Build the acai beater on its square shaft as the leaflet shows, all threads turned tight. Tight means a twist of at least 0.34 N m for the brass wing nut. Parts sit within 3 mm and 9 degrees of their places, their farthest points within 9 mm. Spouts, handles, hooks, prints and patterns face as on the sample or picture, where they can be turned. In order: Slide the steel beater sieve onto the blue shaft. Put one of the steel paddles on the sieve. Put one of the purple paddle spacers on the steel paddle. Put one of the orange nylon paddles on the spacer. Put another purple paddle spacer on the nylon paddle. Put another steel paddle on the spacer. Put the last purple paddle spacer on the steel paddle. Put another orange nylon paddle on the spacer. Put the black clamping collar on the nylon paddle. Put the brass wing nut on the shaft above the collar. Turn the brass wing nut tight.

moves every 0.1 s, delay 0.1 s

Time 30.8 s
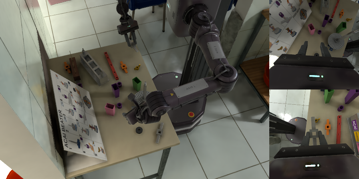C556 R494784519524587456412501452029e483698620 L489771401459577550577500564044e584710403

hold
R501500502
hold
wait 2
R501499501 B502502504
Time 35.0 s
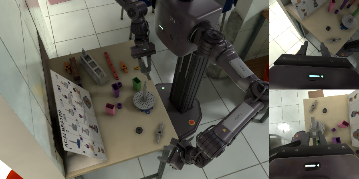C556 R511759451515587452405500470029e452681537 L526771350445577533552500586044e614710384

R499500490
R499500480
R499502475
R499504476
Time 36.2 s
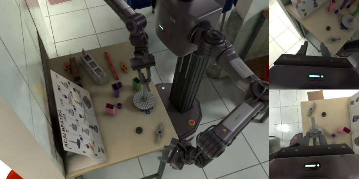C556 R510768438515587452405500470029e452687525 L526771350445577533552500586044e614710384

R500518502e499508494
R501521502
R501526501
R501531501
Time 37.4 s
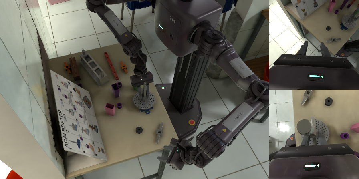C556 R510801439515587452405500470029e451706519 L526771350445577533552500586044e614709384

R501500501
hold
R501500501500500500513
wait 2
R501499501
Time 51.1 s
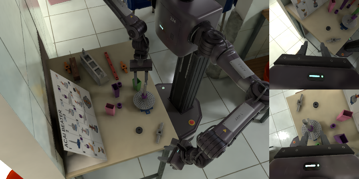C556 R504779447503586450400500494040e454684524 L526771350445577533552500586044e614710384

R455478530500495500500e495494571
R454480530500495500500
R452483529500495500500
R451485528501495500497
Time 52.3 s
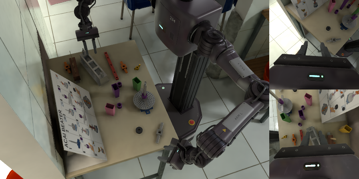C556 R438762483514586452404500472031e460690586 L526771350445577533552500586044e614710384

R449503528500495501500
R449506527501495501497e490502484
R450511527501495500500
R451517526500495500497
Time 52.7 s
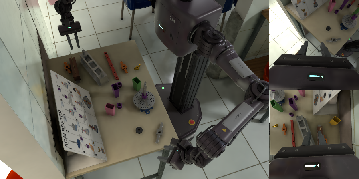C556 R413765496519587454407501463025e456692580 L526771350445577533552500586044e614710384

R454525524500495501500
R459532522500496501497
R470539517500497501500
R481544512
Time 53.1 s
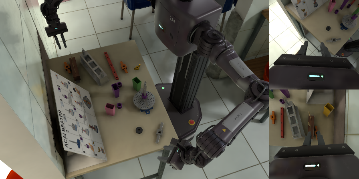C556 R395779505522586455410500457019e450695567 L525771350445577533552500586044e614710384

R491544507
R498540504
R500530502500500501500
R501518501
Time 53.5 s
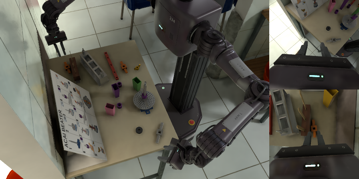C556 R392796507522587455410500457019e448704563 L526771350445577533552500586044e614710384

R501508500
hold
hold
hold
hold
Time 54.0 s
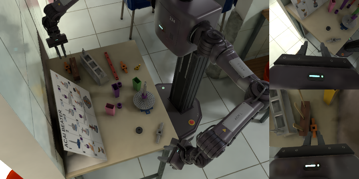C556 R392798507521587455410500457019e447706562 L526771350445577533552500586044e614710384

R502510501
R503522501500501499500
R502528501
R501527501
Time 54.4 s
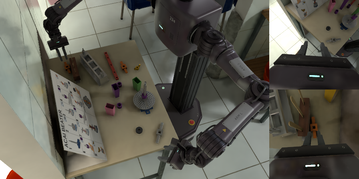C556 R393806507522587455410501457019e447710560 L526771350445577533552500586044e614710384

R501522501
R501515501500500501481
R501507502
hold
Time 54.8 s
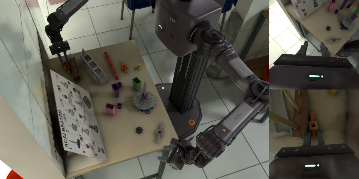C556 R393814507522587455410500457019e447714558 L525771350445577533552500586044e614710384

R501499501
hold
hold
R501498501
R501488501
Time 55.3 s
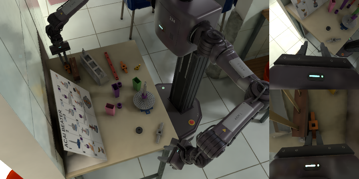C556 R393814507521587455410500457013e447715559 L526771350445577533552500586044e614710384

R501476501
R501466501
R502459501
R503451500500501499500
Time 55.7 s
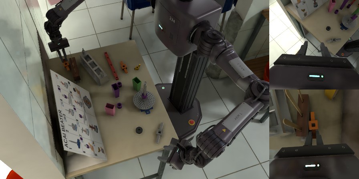C556 R393805507521587455409500457012e447709562 L525771350445577533552500586044e614710384

R505447498500502499500
R512449492500505500500
R520455486500509500500
R529464480500514500500
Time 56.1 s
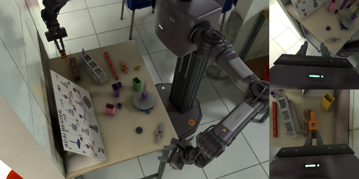C556 R395783505519587454408500461012e450697569 L525771350445577533552500586044e614710384

R535472475500518500500
R538480472499520500500
R540487471499520499500
R541493470500520499500
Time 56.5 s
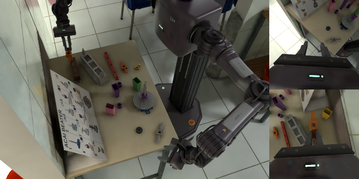C556 R409770494506587451401499486012e457697583 L526771350445577533552500586044e614710384

R541496470500520500500
R541499471499521500500e497497494
R541501472499521500500e493493486
R541503472499521500500
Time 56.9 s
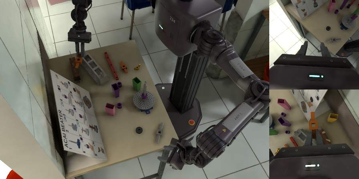C556 R427768481491587451401500517012e458698585 L526771350445577533552500586044e614710384

R540505473500521499500
R535506476500518499500
R529506481500515500500
R520504487499511500500
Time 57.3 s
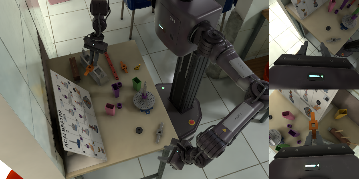C556 R444771469477587456411500545012e452694572 L526771350445577533552500586044e614710384

R513503493499507500500
R507501498
hold
hold
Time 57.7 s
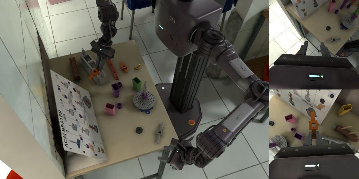C556 R450772464472587458417500555012e449693563 L526771350445577533552500586044e614710384

hold
hold
hold
B498503498
B492510492
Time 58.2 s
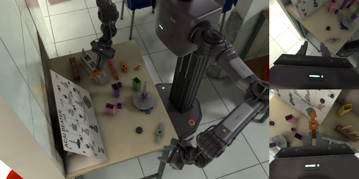C556 R450772464472587458417500555012e449693563 L526771350445577533552500586044e614710384

B483521482
B475532474
B469541468
B465546464
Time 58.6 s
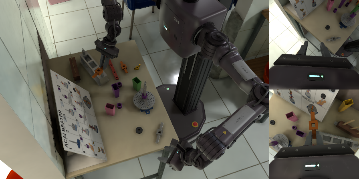C556 R457772467471587459419501559012e462693565 L527771349447577536556500583044e618710378

B464548461
B465547462
B467543464
B472537469
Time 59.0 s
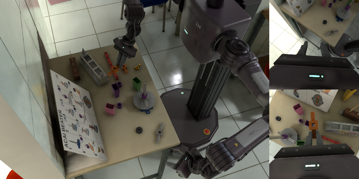C556 R479772469466586463427500568012e493693565 L534771343451576542565500576044e626710362

B479528477
B486517486
B494507494
hold
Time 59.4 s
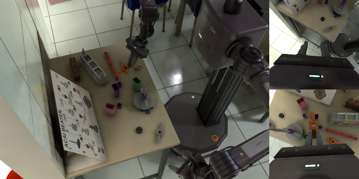C556 R492772469463587466432500574012e514693565 L538772340454576545570500571044e631710352

hold
hold
R504498499500500500500
hold
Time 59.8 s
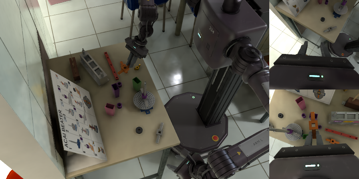C556 R490772470464587466432500574012e513693565 L536771341455577545571500571044e630710352

hold
hold
R499500503
hold
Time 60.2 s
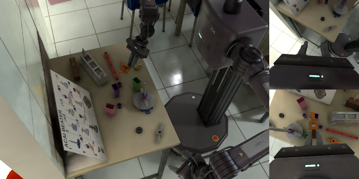C556 R491772469463587466432500574012e513693565 L537771340454577545570500571044e631710352

R502499500
R507495494500503500500
R513491487500507500500
R519488480500511500500
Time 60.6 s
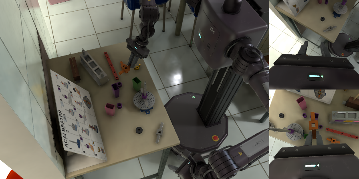C556 R492771468463587467434500575012e512692563 L537771341454577545570500571044e631710352

R524485475500514500500e491477445
R527483471500517501500e498464435
R529482470500517501500e511455430
R526484475500515500500e521457439
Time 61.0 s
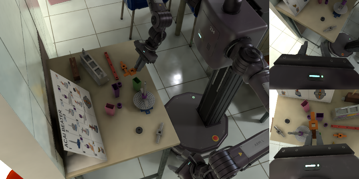C556 R502765457457587475450500587012e510682541 L537772340455577545570500571044e631710352

R521486480500513500500e524465453
R515490487499509500500e519478468
R510494493499506499500e513488480
hold
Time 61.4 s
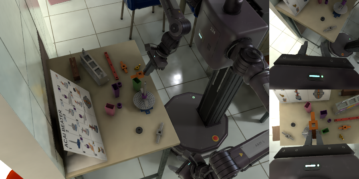C556 R511760447452586484467500595012e519666519 L537771340454577545570500571044e631710352

R501499500
hold
hold
R509500493500500501500e509494485
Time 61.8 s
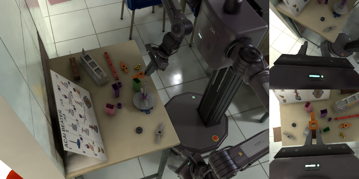C556 R512759447453587485470501595012e520665518 L537771341454577545570500571044e631710352

R516501485501499501500e517489474
R515505487e513495476
R509510493
R503510498
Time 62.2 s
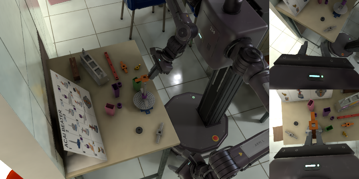C556 R517760442452587485469499595012e525662510 L537771340454577545570500571044e631710352

R500508501
R501508502
R502510502
R502513501
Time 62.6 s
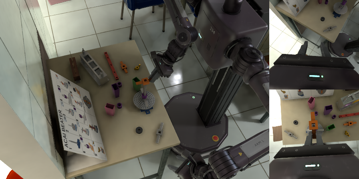C556 R517765441452587485469499595012e524664507 L537771341455577545570500571044e631710352

R501515501
R500517501
R500519502
R501524501e493518489
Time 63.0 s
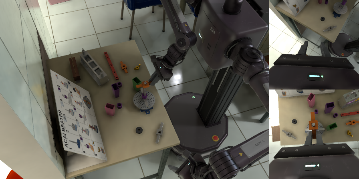C556 R517773441452587485469499595012e523669503 L537771340454577545570500571044e631710352

R501529501
R501532501
R501531501
R501524501
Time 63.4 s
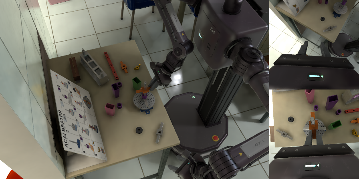C556 R517786441452587485469499595012e520678497 L537771340454577545570500571044e631710352

R501515501
R501507501
R501502501
hold
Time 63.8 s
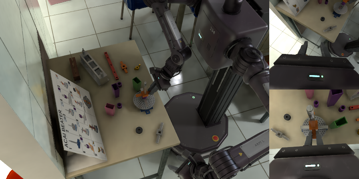C556 R517792441452586485469499595012e520681495 L537771340454577545570500571044e631710352

hold
R501500501500500500511
R501499501
hold
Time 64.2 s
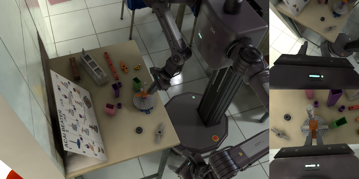C556 R517792441452586485469499595012e520681495 L537771340454577545570500571044e631710352

hold
hold
R501497502
R507491504
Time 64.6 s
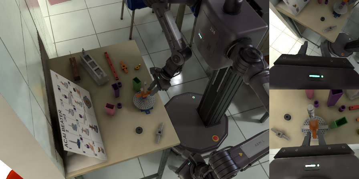C556 R517792441452586485469499595023e520681495 L537771340454577545570500571044e631710352

R512483506
R514472508500498500500
R510464512500496500500
R497466518500491500500e496475538
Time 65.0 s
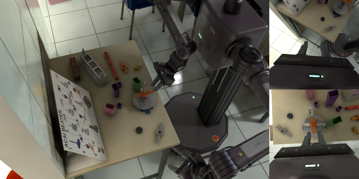C556 R522782443452586484467499594023e521676498 L537771340454577545570500571044e631710352

R483475523500485500519e491480554
R470489525500482500500e486493563 L500499502
R462502524500481500500e484506566
R458512522500481500500e486515563
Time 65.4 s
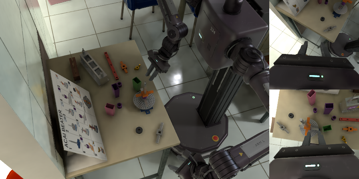C556 R510775454458586472444499583029e515670528 L537771341454577545570500571044e631710352

R458517520500481500500e490521557
R459521519500482500500e490534555
R459524518500483500500e491546551
R460529519500483500500e494551542
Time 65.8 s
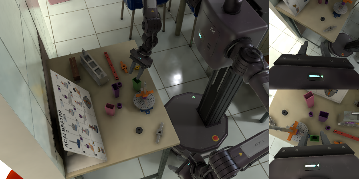C556 R494782461466587463426500567042e512678547 L537771340454577545570500571044e631710352

R462530517500484501500e497548531
R469529514500487501500e499539520
R477526511500490501500e499528509
R486520506500494501500
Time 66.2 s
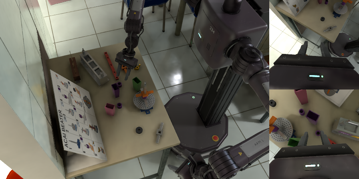C556 R477797468475587457413500549042e511701562 L537771341455577545570500571044e631710352

R494514503500497500500
R499507502
hold
hold
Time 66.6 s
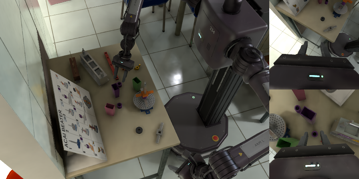C556 R475801468477587456411500546042e510703562 L537771340454577545570500571044e631710352

hold
hold
hold
R500499500
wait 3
R501508501
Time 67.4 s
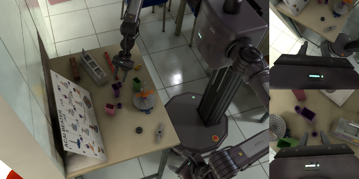C556 R475801468477587456411500546042e510703562 L537771340454577545570500571044e631710352

R501518501
R501523502
R500522501
R500518501e498516497
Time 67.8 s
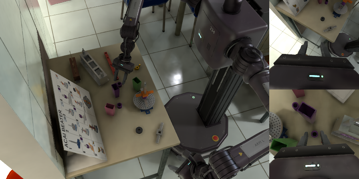C556 R475807468477587456411500546042e509706560 L537771340454577545570500571044e631710352

R501512501499500500460e500515501
R501506502499500500460e500508501
R500501502500500500460e500504499
Re499500498
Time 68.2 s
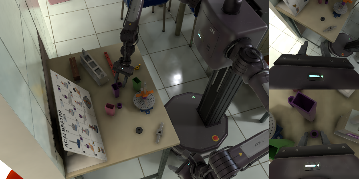C556 R475814468477586455411500546042e509712560 L537771340454577545570500571044e631710352

hold
R501500501500500500470
R501498501
R502488500
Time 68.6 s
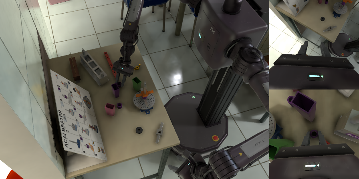C556 R475813468477587456411500546026e509711560 L537771340454577545570500571044e631710352

R504476498
R512465493
R520457488
R526454484
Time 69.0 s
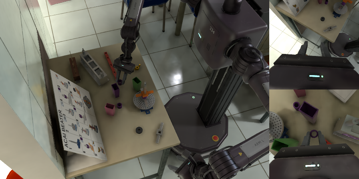C556 R478804466477587456411500546026e510707562 L537771340454577545570500571044e631710352

R530454481
R532454480
R532454480e498475484
R532455480e498474481
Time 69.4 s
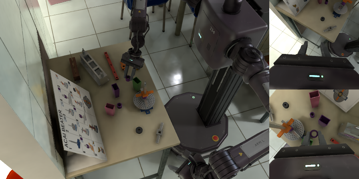C556 R492781457477587456411500546026e510696558 L537771340454577545570500571044e631710352

R532457480e499475479
R529463482e500478479
R525469485e501480480
R518478490
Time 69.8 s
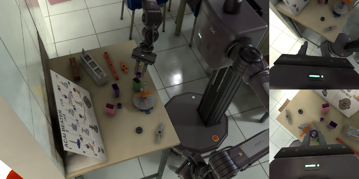C556 R503766449477587456411500546026e510687552 L537772340454577545570500571044e631710352

R511486494
R505493498
hold
hold
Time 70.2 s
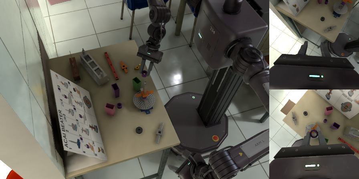C556 R509759446477587456411500546026e510683548 L537771340454577545570500571044e631710352

hold
R503500490
R504501481499500500500
R503506483
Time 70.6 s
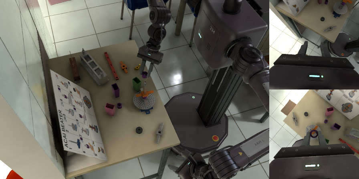C556 R509759441477587456411500546026e509683543 L537771341454577545570500571044e631710352

R503512490
R502514497
R500512501
R501513503
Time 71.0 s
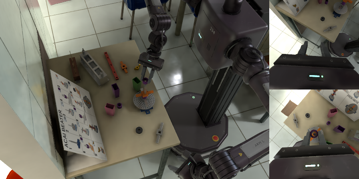C556 R510764438477587455411500546026e508685539 L537772340455577545570500571044e631710352

R501514502
R501515501
R500516501
R501520501
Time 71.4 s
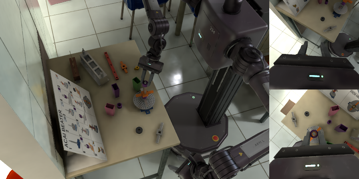C556 R510771438477587455411500546026e507688538 L537771340454577545570500571044e631710352

R501524501e497510492
R501527501
R501528502
R500522502
